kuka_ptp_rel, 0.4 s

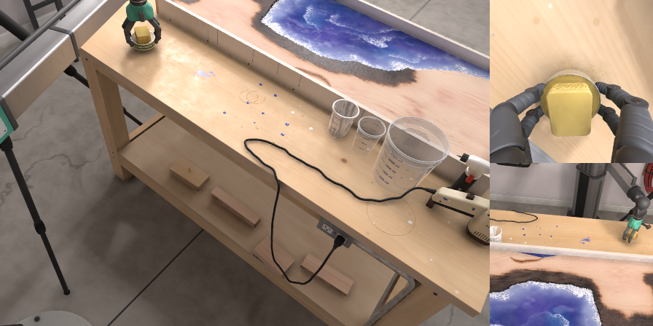R joints -65 250 276 0 -90 53, 473 912 956, 0 0 -100, 98 21 0, 72, tips 19 -45 146, 18 43 146, -18 42 146, -18 -46 147. Torso joints 872. Camera 616 -393 1870, 14 60 -79, 99 -12 9

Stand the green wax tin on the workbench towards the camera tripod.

GRIP(56.9)
SET_torso({t1 -15.1})
